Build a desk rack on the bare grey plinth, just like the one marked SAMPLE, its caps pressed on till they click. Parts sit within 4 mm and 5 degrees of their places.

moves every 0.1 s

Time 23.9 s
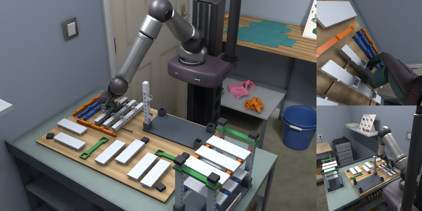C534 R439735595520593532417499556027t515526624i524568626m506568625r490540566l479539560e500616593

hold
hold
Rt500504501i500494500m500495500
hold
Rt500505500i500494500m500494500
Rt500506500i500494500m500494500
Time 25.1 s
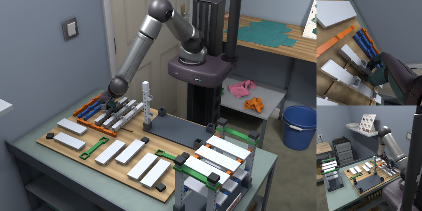C534 R439735595520593532417499556015t515531624i524561625m507561625r490540563l479539558e500616593

R503472500498499499500r500500497l501501497
R508458499495497498500t502518494
R516449498490494496500r500500497l500500498
R523446497485491495500m500492497l500500498
R529448496481489494500r500501497l500500498
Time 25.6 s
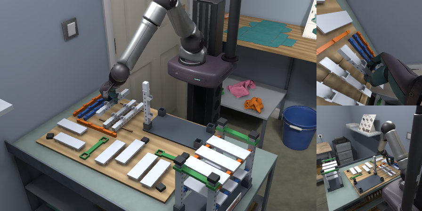C534 R442723594522594527415504553015t515531624i523561626m506561625r490540560l479539554e507604603

R531450495479487493500
R533452494478487493500r500501498l500501498
R534454493478487493500
R535456492477487493500
R535458491477487493500r499501499l500501499
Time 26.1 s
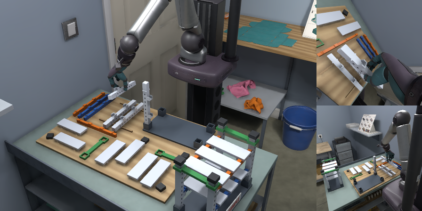C534 R456703591529596502409527532015t515531624i523561626m507561625r490541557l479541552e521589627

R535459490477487494500
R536461488477487494500
R537463487477487494500r500502499
R537466485477486494500
R537468484477486495500
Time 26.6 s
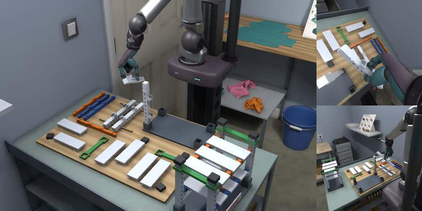C534 R470688585538590479409540506015t515531624i523561626m507561625r490543556l478541551e536585644

R537470482477486495500
R538473480477486496500
R539476479477486496500
R539479476477486496500
R540482474477486496500
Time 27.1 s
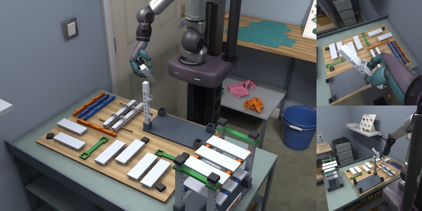C534 R484679578548580464412543479015t515531624i523561626m507561625r490543556l478541551e547585653

R540486471477485496500
R541490469477485497500
R542495466477485497500
R542500462478485497500
R543507458478485498500
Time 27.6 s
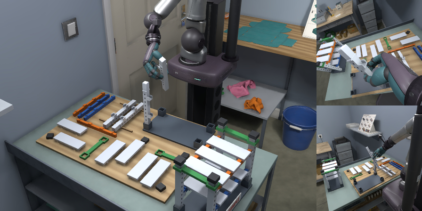C534 R500674566559565452421536450015t515531624i523561626m507561625r490543556l478541551e547586655

R544514454478484498500
R544521451478485498500
R543528449479486499500
R541535448480488499500
R539541449482490500500e446519420
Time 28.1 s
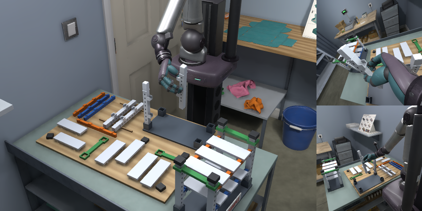C534 R520681545572548450436519426015t515531624i523561626m507561625r490543556l478541551e533585638

R535543452483492500500e449526418
R530542457485494500500e456532423
R524537466488496500500
R518528475492497500500
R512518485495498500500
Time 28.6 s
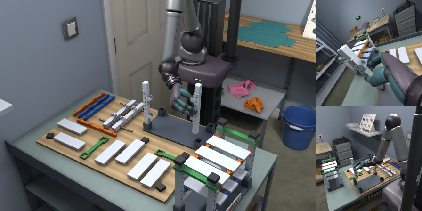C534 R531695529577539449443504418015t515531624i523561626m507561625r490543556l478541551e518596610

R507510492
R503504497498499500500
hold
hold
hold
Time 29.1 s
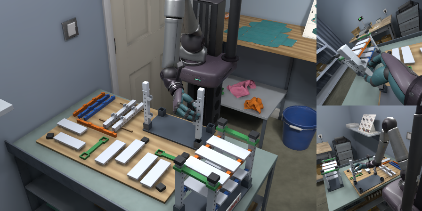C534 R533698527577537449444502417015t515531624i523561626m507561625r490543556l478541551e516599606

hold
hold
hold
R499499502
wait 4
R500503502499502500500
R500507502498504500500
R500512502498505499500
R500514502
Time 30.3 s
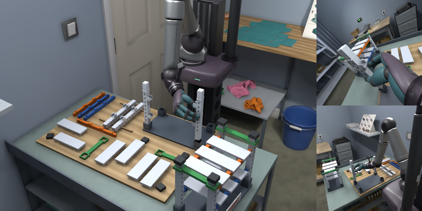C534 R533700527576536446442501419015t515531624i523561626m507561625r490543556l478541551e516600604

R500518502
R500521502
R500522501
R500520501
R500514501
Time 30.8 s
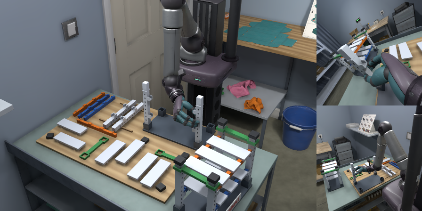C534 R533707527575536445440501420015t515531624i523561626m507561625r490543556l478541551e512606596

hold
R499503502
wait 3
R500501501t502513496i499492497m499493497
Rt500504499i500497499m500498499
Rt500499500i500501500m500501500
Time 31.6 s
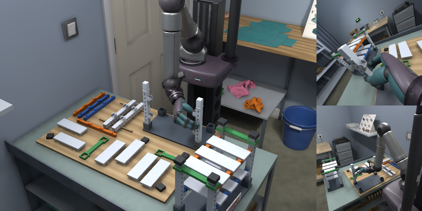C534 R533709527575535444440501420016t516531624i524561626m506561625r490543556l478541551e511608595

Rt500497500i499504500m500504500
R500500502t499496500i500505500m500505500
Rt499491500i500510500m500509500r500498504l500500503
Rt499494500i500507500m500507500l500499503
Rm500504500r500498507l501498506
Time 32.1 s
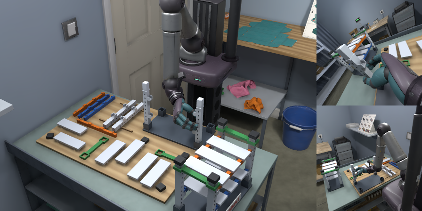C534 R533710527575536444440501420030t515524625i524569626m507569626r490542558l478541552e511608594

Rr500500504l500499504
Rt500501500r500500502l500500503
R499499502r500500502l500500502
R494496506r500500502
R487493512t500501500i500499500m500499500r500499503l501499502
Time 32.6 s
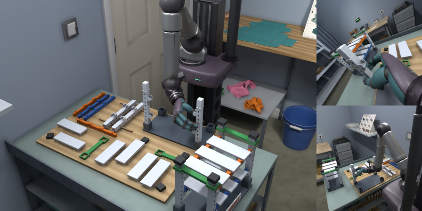C534 R533710527575536444440501420033t515523625i523571626m507571625r490541563l478540558e511608595

R479489523499498502500t500506499i500496499m500497499
R476486533500495504500t500503500i500497500m500497500r500499502
R480487542500490508500t500506499i500496499m500497499r500500501
R488489549500486512500t500499500i500501500m499500500
R494493552500482514500i501500500m499500500
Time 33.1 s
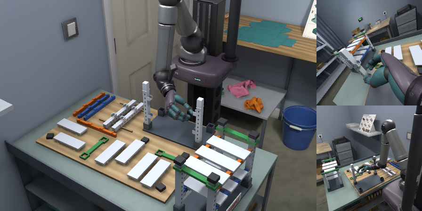C534 R525706539577541450447497415024t515528624i523567625m506568625r490540566l479539559e509603603

R495494553499480515500m500500501
R493495552499479515500
R490496551499479515500
R486497549499478515500i499500500
R481498548499478515500
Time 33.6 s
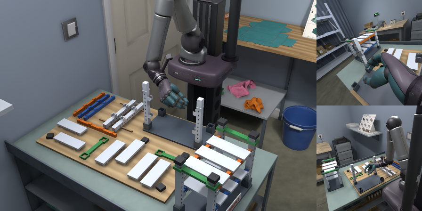C534 R522704559577556470472487405027t515526624i524568625m506568626r490540566l479539559e510598612

R477499545498478515500
R473500543498478514500
R470502539498478514500
R466503536498477514500
R464504531498477514500
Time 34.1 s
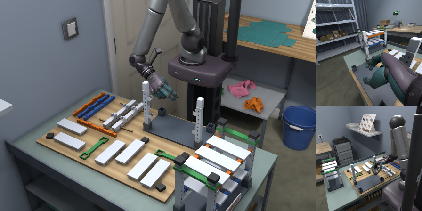C534 R513705574572568488500482402027t515526624i523568625m506568626r490540566l479539559e507597616

R462506527498478514500
R460507523498478514500e487509492
R459509519498478514500
R458511514498478515500
R458513510498478515500
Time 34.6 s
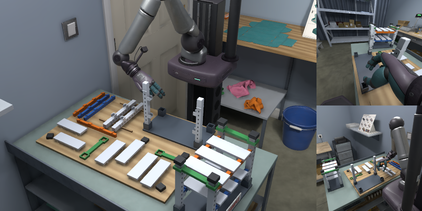C534 R495709584557582506535483408027t515526624i523568625m506568626r490540566l479539559e502600614

R457514506498479515500
R457515503497479515500
R457517499497479515500
R458518497497479515500
R458519495496479515500
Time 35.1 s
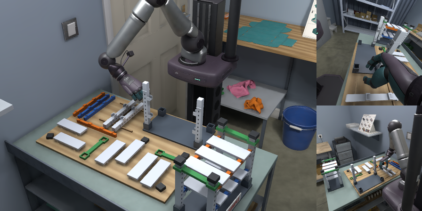C534 R478715585537592517562489422027t515526624i523568625m506568626r490540566l479539559e495606610

R459520493496479515500
R462519492495481513500e488519486
R467517492496483512500
R475513494496487509500
R483509496497491507500
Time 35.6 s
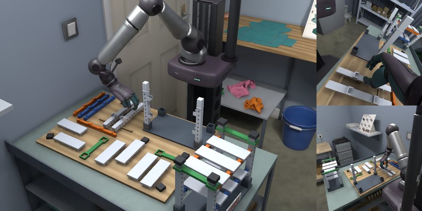C534 R463723582516597518580497440027t515526624i523568625m506568626r490540566l479539559e491613605

R490505499
R495502500499497502500
hold
hold
hold
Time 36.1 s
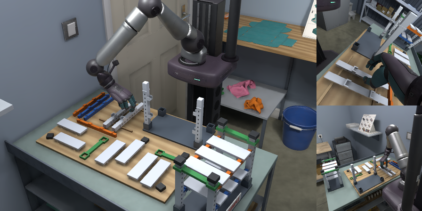C534 R460724582512598517583499445027t515526624i523568625m506568626r490540566l479539559e490614604

hold
hold
hold
R501500500
R502500500
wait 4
R500507501
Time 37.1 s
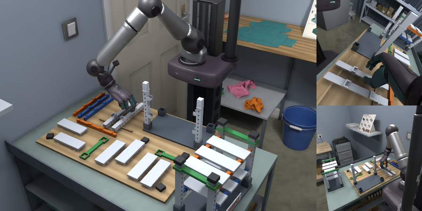C534 R460724581512598517583499445027t515526624i523568625m506568626r490540566l479539559e490614604

R500515501
R500523501
R500526501
R500525501
R501521501
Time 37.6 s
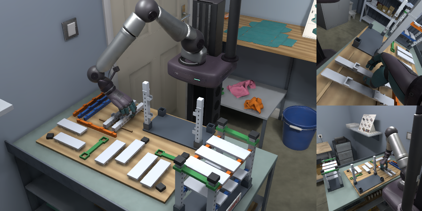C534 R460732581512598517583499445027t515526624i523568625m506568626r490540566l479539559e487619603

R501514501
hold
hold
hold
Rt500504500i500495500m500494499
hold
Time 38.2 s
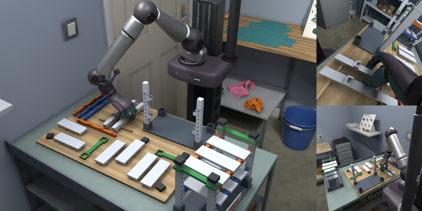C534 R460735582512598517583499445026t515526624i523567625m506567626r490540566l479539559e485621602

Rt500504500
Rt500504500i500495500m500495500
Ri500495500m500501500
Rt500499500i500495500m500501500
Rt500504499i500499499m500498499
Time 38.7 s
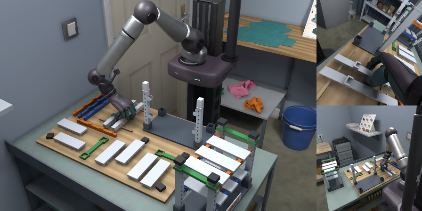C534 R460735582512598517583499445018t515529625i524561626m506563625r490540566l479539559e485620602

Rt501511497i499496498m500494498r500500497l500500498
Rt502519494i499494497m499491497l501500497
Ri499493497r500500497
R501498501i499492497r500500497l501501497
R501490501t501516495m500492497r500500497
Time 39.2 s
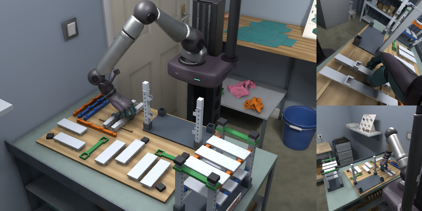C534 R460735582512598517583499445015t516531624i524561625m506561625r490540563l479539557e485621602

R501479501501501501500r500500497l500500498
R502465502502503504500r500500497l500500498e521476504
R504455502504505507500e532466506
R507451504506509512500r500501497l500501498e543460509
R510453505508512515500e550458512
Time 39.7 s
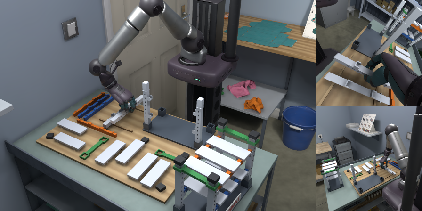C534 R461723582507598520581506441015t515531624i524561625m507561625r490540558l479540553e493611604

R512455506509514518500
R514457507510515519500r499501499l500501499
R516458507509516519500
R518460507508516520500
R519461507507516520500i499492498r500501499
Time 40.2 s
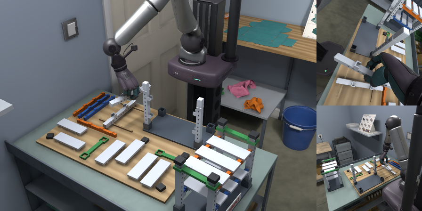C534 R465707585488594532563532429015t515531624i524561625m507561625r490541557l478541551e515596612

R520463507507516521500
R521465507506516521500
R522467507505515522500
R523470507504515522500
R523472506503514523500
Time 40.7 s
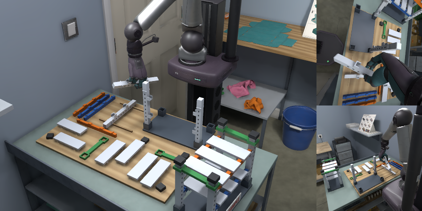C534 R473693588470585543535552422015t515531624i524561625m507561625r490542556l478541551e534587629

R522476505502513524500
R521479503501512524500
R520483502499511525500
R519486501498511525500
R518490501497510526500
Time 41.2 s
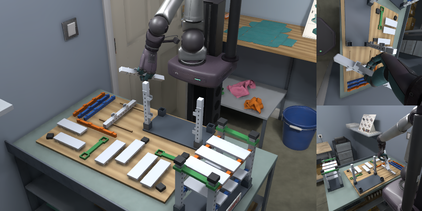C534 R479686589454574550508559420015t515531624i524561625m507561625r490542556l478541551e540585649

R517493500497509526500
R516497499496508527500
R516500497495508527500
R516503496494507526500
R516506496493507526500
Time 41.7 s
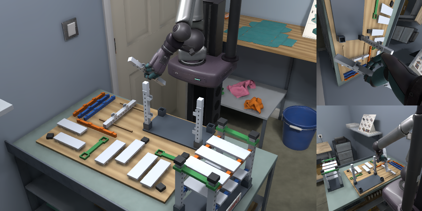C534 R486683589438557553479553418015t515531624i524561625m507561625r490542556l478541551e539585653

R516509496492506526500
R516512495491506526500
R517515494490505525500
R518518494489505525500
R520521494488505524500e526514425
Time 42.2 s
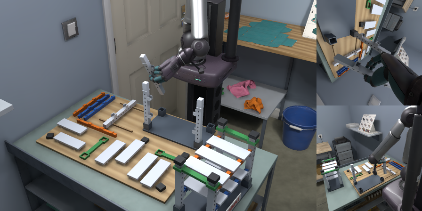C534 R491687588426539554457533416015t515531624i524561625m507561625r490542556l478541551e542586636

R520524494488505524500e534522420
R520524494488504522500e538528423
R518523495490504519500
R514518497492503515500
R509513499494502510500
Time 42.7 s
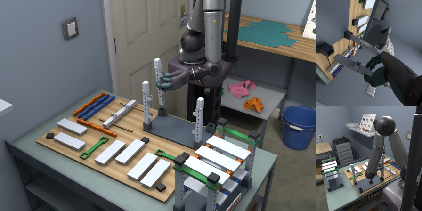C534 R499696585419524554446504416015t515531624i524561625m507561625r490542556l478541551e555595608

R505508500496501506500
R503504501498501503500
hold
hold
hold
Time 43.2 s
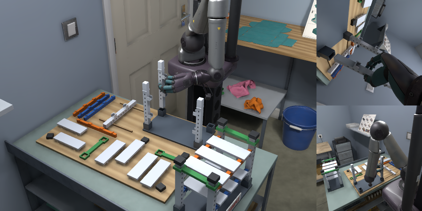C534 R501698585419521554444499417015t515531624i524561625m507561625r490542556l478541551e558599603

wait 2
R499499501
R498500501
hold
Rt502515495m499491496r500501500
hold
R500499502
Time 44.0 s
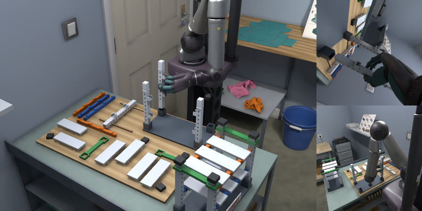C534 R500698585419521554444499417015t516531624i524561625m506561625r490543556l478541551e558599602

hold
hold
R499501501501498500500
R499504500502497499500
R499507500502496499500
R499509501502497499500
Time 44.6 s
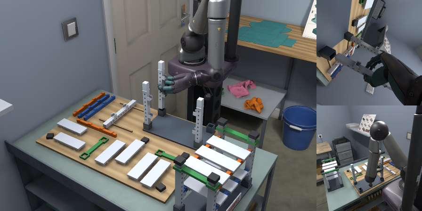C534 R500699585418520553446500416015t516531624i524561625m506561625r490543556l478541551e558599602

R499511501
R500514501501499499500
R500517501
R500519501
R499518501t500516495i498492497
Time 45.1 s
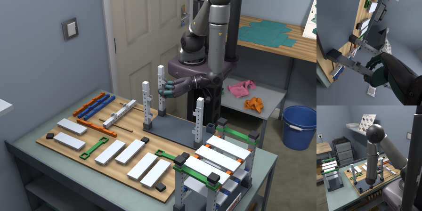C534 R500705584417520552448502415015t516531624i524561625m506561625r490543556l478541551e560603597

R499516501
R499511501
R500507502
hold
hold
